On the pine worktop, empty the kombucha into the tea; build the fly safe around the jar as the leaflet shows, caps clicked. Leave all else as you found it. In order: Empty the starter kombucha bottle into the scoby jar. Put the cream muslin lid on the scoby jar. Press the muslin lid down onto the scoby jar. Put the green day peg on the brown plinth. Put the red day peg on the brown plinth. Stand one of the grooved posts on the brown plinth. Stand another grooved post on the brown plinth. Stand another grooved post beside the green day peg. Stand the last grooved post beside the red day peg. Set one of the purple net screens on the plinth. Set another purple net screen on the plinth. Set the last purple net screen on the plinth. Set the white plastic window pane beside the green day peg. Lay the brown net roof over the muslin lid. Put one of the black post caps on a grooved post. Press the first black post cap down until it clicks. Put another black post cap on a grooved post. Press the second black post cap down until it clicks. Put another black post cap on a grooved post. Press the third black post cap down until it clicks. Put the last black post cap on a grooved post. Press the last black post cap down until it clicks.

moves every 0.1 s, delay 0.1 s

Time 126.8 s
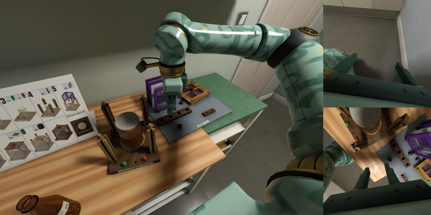C544 R506576329500600500496500600043e579529330 L443725156532571437407513466110e426613180 E473544

B492459566
B492458568
B492461564
B493466555
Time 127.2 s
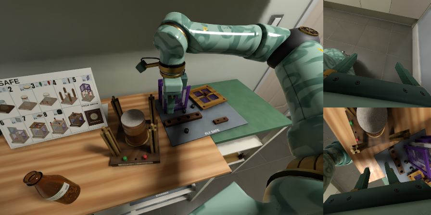C544 R506576329500600500496500600043e578529330 L443724156532571437407512467110e425613180 E473544

B494475541
B496485525
hold
R499499499
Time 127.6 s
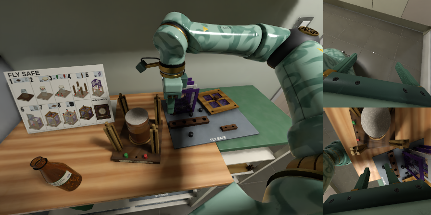C544 R506576329500600500496500600043e578529330 L443724156532571438407512467110e425613180 E473544

hold
hold
hold
R502499504500500502500
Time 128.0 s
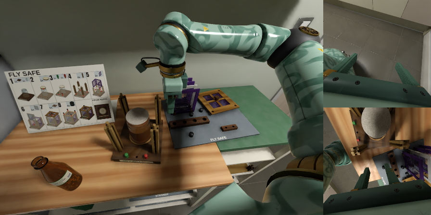C544 R506576329500600500496500600043e579529330 L443724156532571438407512467110e425613180 E473544

R505499509499499504477
R509499517498498508500
R513498525498498512500
R518498534498498516500
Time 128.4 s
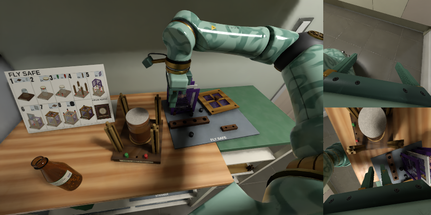C544 R510575336488599498493501600020e587532327 L443725156532571438407512467110e425613180 E473544

R521499540498497518500
R522500543498497519500
R522502544498497520500
R521504543498497520500
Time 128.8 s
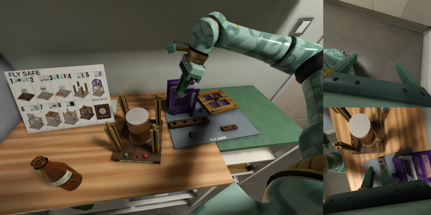C544 R519575354462592494488502599020e600538320 L443725156532571438407512467110e425613180 E473544

R521506541498497519500
R518510536499498519500
R514514529499498518500
R510515521500498515500
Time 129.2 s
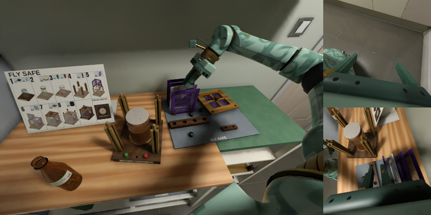C544 R527579369438578490484501599020e604543317 L443724156532571438407512467110e425613180 E473544

R506515514500499512500
R503513507500499507500
R501509503500500503500
R500504501500500501500
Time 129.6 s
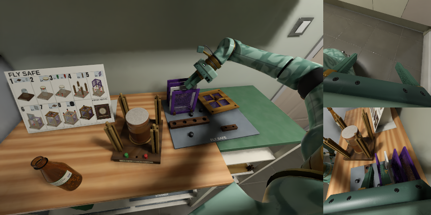C544 R529584373430570488483499598020e604546317 L443724156532571437407512467110e425613180 E473544

hold
hold
hold
hold
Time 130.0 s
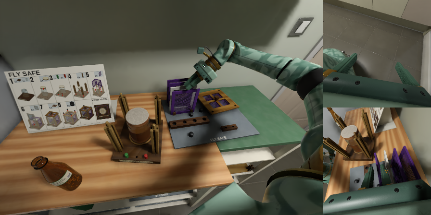C544 R529585374429570488483499598020e603547317 L443725156532571437407512467110e425613180 E473544

hold
R499504499
R499508499500499500500
R499514499
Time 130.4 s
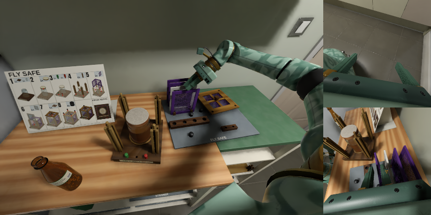C544 R528587374430570488482499598020e603547317 L443725156532571438407512467110e425613180 E473544

R499518499
R500516499
R500510500
R500505500
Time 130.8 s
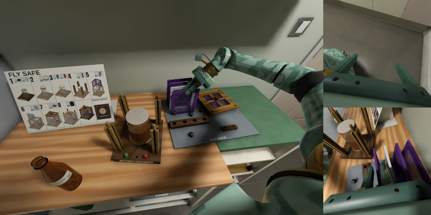C544 R528593373430570488482499598020e603549317 L443724156532571438407512467110e425613180 E473544

hold
hold
R500499500500500500480
hold
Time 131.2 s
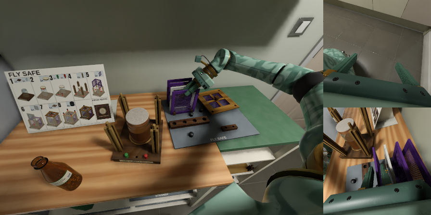C544 R528593374430570488482499598005e603549317 L443725156532571437407512467110e425613180 E473544

hold
hold
hold
hold
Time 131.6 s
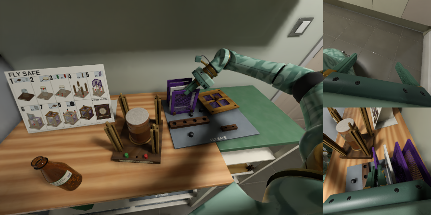C544 R528593374430570488482499598005e603549317 L443725156532571437407512467110e425613180 E473544

hold
R500495499
R500489499
R500481500
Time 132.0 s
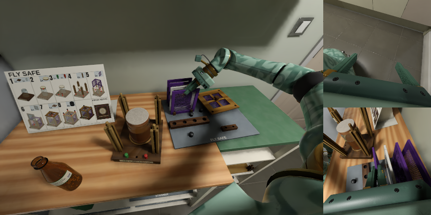C544 R528591373430570488482499598005e603549317 L443724156532571437407512467110e425613180 E473544

R500475500
R499474499
R496476498
R488473496499500500500
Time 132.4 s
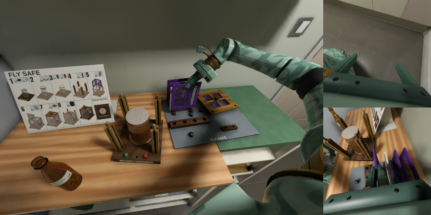C544 R528582373430570488482499598005e603547317 L443725156532571437407512467110e425613180 E473544

R480468495
R473463492500501500500e493487505
R469460490500503500500
R467459488500504500500
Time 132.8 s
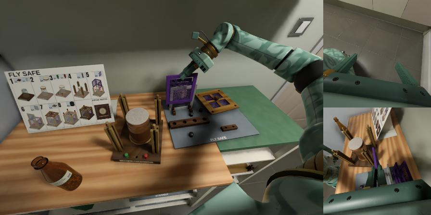C544 R519569371430570488483499599005e601543319 L443725156532571437407512467110e426614180 E473544

R467460487500505500500
R466460485500507500500
R466461483500510500500
R464465482500511501500
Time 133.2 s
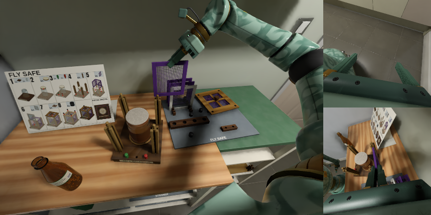C544 R503550364429571496494500600005e595536323 L443725156532571437407512467110e426614181 E473544

R462468482500510501500
R460475483500507500500
R458481485500505500500
R461489488
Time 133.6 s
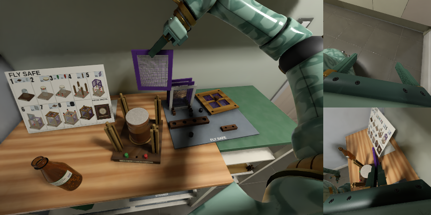C544 R486539357429571504505500600005e585531328 L443725156532571437407512467110e426614181 E473544

R468495491
R477501494
R485505496
R493507497e497499501
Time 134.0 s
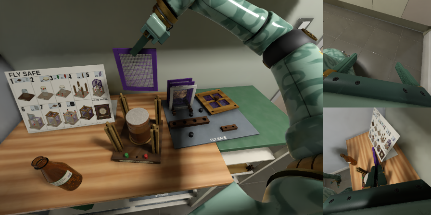C544 R475539354429571504506500600005e577530331 L443725156532571437407512467110e426614181 E473544

R499507499
R501503500
hold
hold
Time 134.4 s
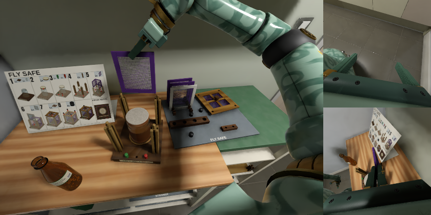C544 R475541354429570504506500600005e577529331 L443725156532571437407512467110e425613180 E473544

hold
hold
hold
hold
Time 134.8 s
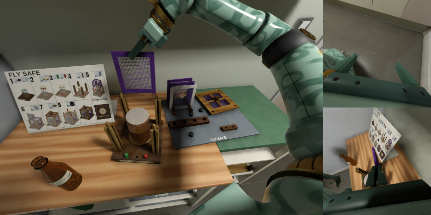C544 R475541354429570504506500600005e577529331 L443725156532571437407512467110e425613180 E473544

R500504500
R500510500
R500514500
R500515500
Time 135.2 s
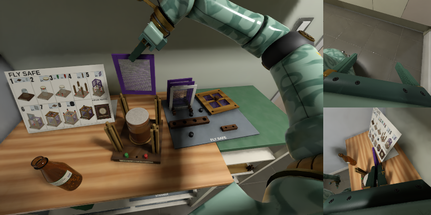C544 R474544354429570504506500600005e578531331 L443725156532571437407512467110e425613180 E473544

R500512500
R500509500
R500506500
R500505500
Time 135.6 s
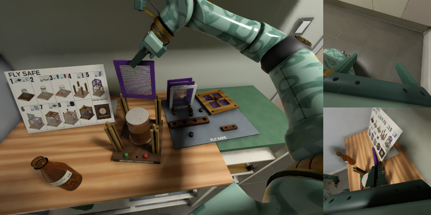C544 R474549354429570504506500600005e578533331 L443725156532571438407512467110e425613180 E473544

hold
hold
hold
hold
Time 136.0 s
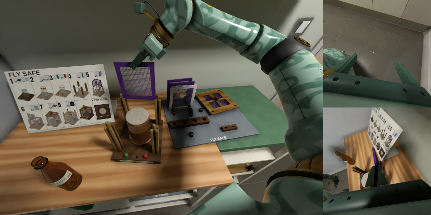C544 R474550354429570504506500600005e579534331 L443725156532571437407512467110e425613180 E473544

hold
R501499499
hold
hold
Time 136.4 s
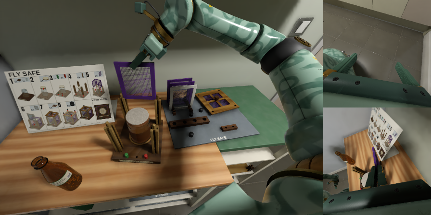C544 R474549354429570504506500600005e579534331 L443725156532571437407512467110e425613180 E473544

hold
R500505500500500500508
R500512499
R500523499
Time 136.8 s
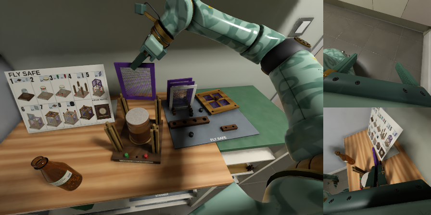C544 R474552354429570504506500600006e579535331 L443725156532571438407512467110e425613180 E473544

R500531499
R501535499
R501536500
R501536499
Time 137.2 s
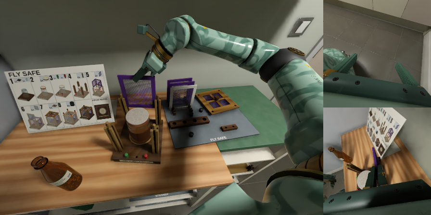C544 R474566354429570504506500600006e581542330 L443725156532571438407512467110e425613180 E473544

R501537499
R501537499
R500536499
R500529499
